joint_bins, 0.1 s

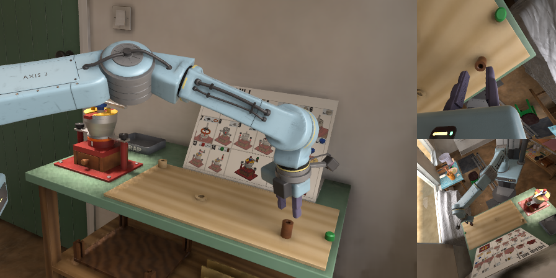R joints -11 74 -53 53 45 74 106, 791 -70 81, 25 8 -97, 31 -95 0, 32. Torso joints 480. Base. Camera 410 -625 429, 29 91 -30, 96 -28 7

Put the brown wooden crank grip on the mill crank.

128 130 129 128 130 126 128 113 128 128 128 128
